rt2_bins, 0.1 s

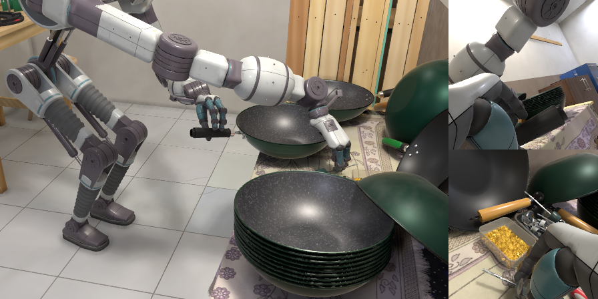R 1035 -23 597, 15 16 -98, 67 -75 -2, 0, tips 21 52 151, 30 65 154, 6 64 153. L 619 -94 663, 47 -63 -62, -58 31 -75, 53, tips 21 -21 153, 30 -94 155, 6 -95 154. Base. Camera 1251 -1411 1347, -36 81 -46, 91 42 2

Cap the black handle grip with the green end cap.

0 128 128 128 128 128 128 233 128 123 129 128 132 129 128 130 129 128 128 128 128 128 128 142 128 128 128 128 128 128 128 128 128 128 128 128
